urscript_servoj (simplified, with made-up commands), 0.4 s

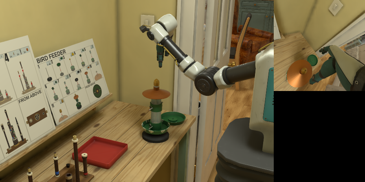R joints 55 19 74 -17 -105 46, 573 -460 1143, 3 3 -100, 40 -91 -2, 96, tips 15 -12 123, 24 105 124, 6 106 125, -10 40 66, -22 39 60. Torso joints 414. Base. Camera -52 1034 1623, 42 -83 -36, -89 -45 0
servoj([0.9576, 0.3246, 1.2940, -0.2941, -1.8345, 0.7998])
rq_move(0)
set_thumb([0.015, -0.012, 0.123])
set_index([0.024, 0.105, 0.124])
set_middle([0.006, 0.106, 0.125])
set_ring([-0.010, 0.040, 0.066])
set_little([-0.022, 0.039, 0.060])
set_torso([0.414])
set_base([0.000, 0.000, 0.0000])

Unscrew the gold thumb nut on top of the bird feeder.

servoj([0.9871, 0.2514, 1.2617, -0.4139, -1.8606, 0.8118])
set_ring([-0.010, 0.040, 0.067])
set_little([-0.021, 0.040, 0.059])
